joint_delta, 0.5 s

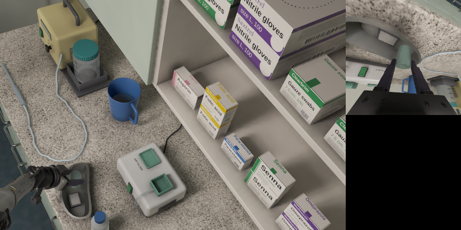R joints -50 -36 49 124 -64 23 90, 255 176 59, 59 16 -79, -27 96 0, 40. Camera 49 -465 1365, 40 44 -81, 84 -53 13

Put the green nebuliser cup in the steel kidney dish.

R498506474511518505482516
